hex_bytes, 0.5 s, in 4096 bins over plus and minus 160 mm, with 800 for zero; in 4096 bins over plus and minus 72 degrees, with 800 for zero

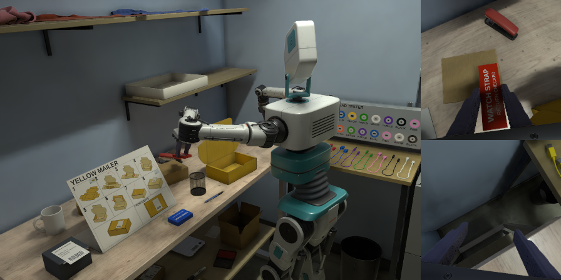R 354 770 2266, 26 96 7, 28 0 -96, 90. L -181 700 1713, -25 90 34, 81 0 59, 40. Base. Camera 850, -2 35 94, 100 5 0

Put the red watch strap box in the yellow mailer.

7F58027FC8008008004E27FA7EE7FF800800800BC078E7FE899
